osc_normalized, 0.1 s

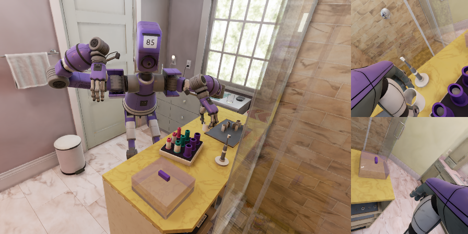R 419 -251 289, 0 0 -100, 99 -14 0, 96, tips 15 -12 123, 21 106 124, 4 106 125, -13 107 122. L 555 248 156, 0 1 -100, -88 -48 0, 32, tips 15 -25 124, 24 -72 125, 6 -72 125, -10 -42 56. Base. Camera 1283 -199 621, -83 31 -47, 30 95 8

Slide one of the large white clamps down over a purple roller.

[0.000, 0.000, 0.000, 0.000, 0.000, 0.000, -1.00, 0.000, 0.000, 0.000, 0.000, 0.000, 0.000, 0.000, 0.000, 0.000, 0.000, 0.000, 0.000, 0.070, -0.118, 0.000, -0.009, -0.003, -0.079, 0.64, 0.000, 0.000, 0.000, 0.000, 0.000, 0.000, 0.000, 0.000, 0.000, 0.000, 0.000, 0.000, 0.000, 0.000, 0.000]
